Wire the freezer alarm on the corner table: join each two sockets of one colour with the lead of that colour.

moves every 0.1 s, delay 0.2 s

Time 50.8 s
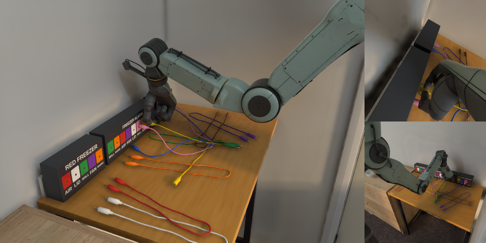C525 R474614487471592472549539578000t523542628i525566631m508554575r487552568e554574442

Rt502519490i503483489m500499502r500499501
Rt503522488i504480487m500500501
R498500501t504523486i505478485
R497501502t504524485i505477483m500500499r500500499
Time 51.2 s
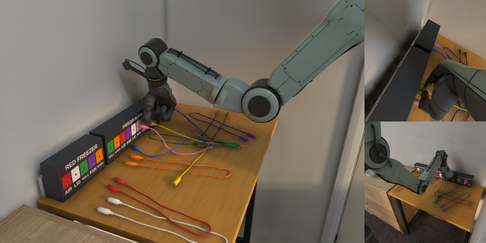C525 R474614487471592472549539578000t522543628i525566631m508554577r487551568e554574442

R495500502m500500499
R494500503
R493500504
R491499504
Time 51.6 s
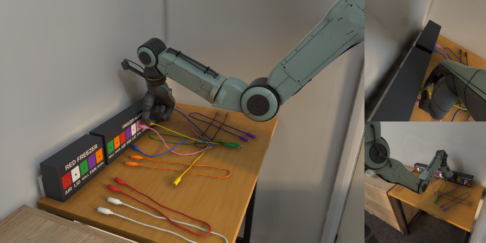C525 R473614487471592472549539578000t522543628i525566631m508554576r487551567e553573442

R489499505
R488499504
hold
R492499503
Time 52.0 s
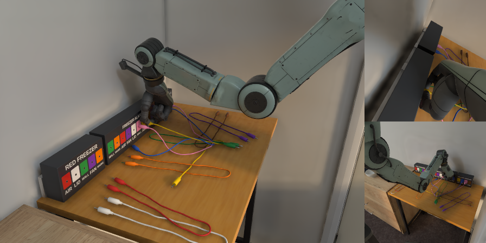C525 R471614488472592472549539578000t520544628i525566631m508554576r487551567e551572443

hold
hold
hold
hold
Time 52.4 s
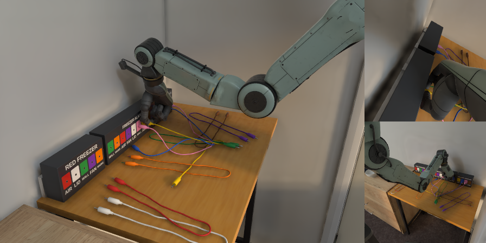C525 R471614489471592472549539578000t519544628i525566631m508554576r487551567e551572443

R494498501t504515492i503483490
R497498500t501504498i501496498
R498499500t500499500i499500500
R499499499i500501500
R500499499t500499500i500500499
